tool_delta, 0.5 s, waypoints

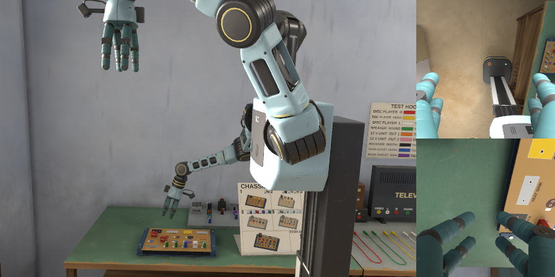R -167 609 1511, -32 95 -4, 8 -1 -100, 25, tips 19 -21 131, 19 21 131, -19 21 131, -19 -21 131. L -191 -28 773, 0 100 0, -4 0 100, 112, tips 19 66 131, 19 -66 131, -19 -66 131, -19 66 131. Base. Camera 702, 1 17 99, 100 -3 0

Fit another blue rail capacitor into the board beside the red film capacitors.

R547368486526496570501t500500500i500500500m500499500r500500500 L500500500500500500500 B500500500
